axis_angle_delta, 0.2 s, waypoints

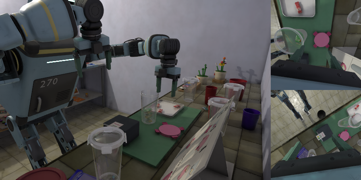R 446 -83 328, -15 23 -96, 40 90 15, 104. L 635 182 203, 0 -1 -100, 96 -28 0, 74. Base. Camera 898 -572 450, -47 83 -29, 87 50 2

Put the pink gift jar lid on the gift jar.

right position: 1.0 0.4 -1.5; rotation: 0.42 0.39 -0.82 13.4
left position: 3.5 -1.0 -3.4; rotation: 0.02 -0.15 0.99 4.5; gripper: 8.4
base: 0.0 0.0 0.0
